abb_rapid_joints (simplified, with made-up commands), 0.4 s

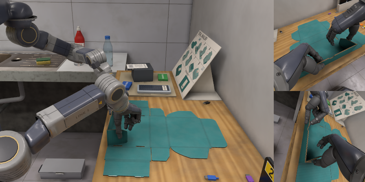R joints 39 60 -73 88 74 -70 -25, 510 -75 848, 0 0 -100, 42 91 0, 46, tips 14 14 125, 23 75 126, 6 75 126, -10 40 66, -22 39 59. L joints 48 62 -90 108 50 -60 63, 469 46 852, -13 -42 -90, -99 13 8, 0, tips 16 -30 123, 22 -42 123, 5 -42 122, -10 -43 56, -22 -42 51. Torso joints 508. Base. Camera 550 -839 1335, 0 92 -40, 100 0 1
T_ROB_R: MoveAbsJ [39.0,60.3,-73.4,88.3,74.0,-69.6,-25.2], v10, fine, tool0;
T_ROB_R: g_MoveTo 46.0;
T_ROB_R: Set_thumb [14.5,14.1,124.8];
T_ROB_R: Set_index [23.3,75.3,125.7];
T_ROB_R: Set_middle [5.9,74.8,125.5];
T_ROB_R: Set_ring [-9.8,40.1,66.1];
T_ROB_R: Set_little [-21.6,39.0,59.4];
T_ROB_L: MoveAbsJ [48.3,62.0,-90.0,108.0,50.2,-60.1,62.5], v10, fine, tool0;
T_ROB_L: g_MoveTo 0.0;
T_ROB_L: Set_thumb [16.3,-30.3,123.2];
T_ROB_L: Set_index [22.1,-42.4,122.8];
T_ROB_L: Set_middle [5.5,-41.8,122.0];
T_ROB_L: Set_ring [-10.4,-42.7,56.0];
T_ROB_L: Set_little [-22.0,-41.8,51.2];
Set_torso [508.2];
Set_base [0.0,0.0,0.0];

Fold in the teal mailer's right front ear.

T_ROB_R: MoveAbsJ [34.6,60.4,-73.3,88.4,78.6,-72.3,-33.1], v150, fine, tool0;
T_ROB_R: g_MoveTo 40.4;
T_ROB_R: Set_thumb [15.0,20.3,124.8];
T_ROB_R: Set_index [23.2,75.5,125.8];
T_ROB_R: Set_middle [5.9,75.0,125.6];
T_ROB_R: Set_ring [-9.8,40.1,65.7];
T_ROB_R: Set_little [-21.4,39.0,59.4];
T_ROB_L: MoveAbsJ [48.2,60.9,-91.4,107.3,48.6,-59.7,62.7], v20, fine, tool0;
T_ROB_L: Set_thumb [18.9,-59.6,111.4];
T_ROB_L: Set_index [18.6,-33.1,117.9];
T_ROB_L: Set_middle [4.5,-33.0,116.4];
T_ROB_L: Set_ring [-10.1,-42.1,56.2];
T_ROB_L: Set_little [-21.6,-41.8,51.3];
Set_torso [507.4];
Set_base [-0.1,0.1,0.0];
